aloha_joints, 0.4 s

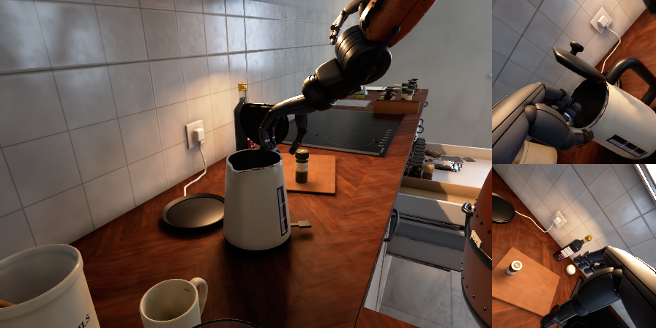R joints -20 11 -9 100 -35 39 26, 514 -168 420, 0 0 -100, 100 0 0, 81, tips 13 -10 103, 18 89 104, 3 90 105, -11 90 102. L joints -14 29 -18 117 34 -15 -41, 549 191 231, 17 1 -99, -98 -5 -17, 30, tips 12 -18 104, 18 -60 105, 4 -60 106, -11 -61 102. Torso joints 286. Camera 306 717 422, 49 -79 -37, -86 -52 -5
[-0.245, 0.502, -0.320, 2.042, 0.598, -0.267, -0.720, 0.37, 0.012, -0.018, 0.104, 0.018, -0.060, 0.105, 0.004, -0.060, 0.106, -0.011, -0.061, 0.102, -0.341, 0.190, -0.154, 1.742, -0.604, 0.689, 0.452, 1.00, 0.013, -0.010, 0.103, 0.018, 0.089, 0.104, 0.003, 0.090, 0.105, -0.011, 0.090, 0.102, 0.286]

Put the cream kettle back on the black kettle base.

[-0.113, 0.584, -0.203, 2.037, 0.474, -0.359, -0.631, 0.08, 0.014, -0.037, 0.100, 0.018, -0.049, 0.103, 0.004, -0.053, 0.104, -0.011, -0.058, 0.102, -0.341, 0.190, -0.154, 1.742, -0.604, 0.689, 0.452, 1.00, 0.013, -0.010, 0.103, 0.018, 0.089, 0.104, 0.003, 0.090, 0.105, -0.011, 0.090, 0.102, 0.286]
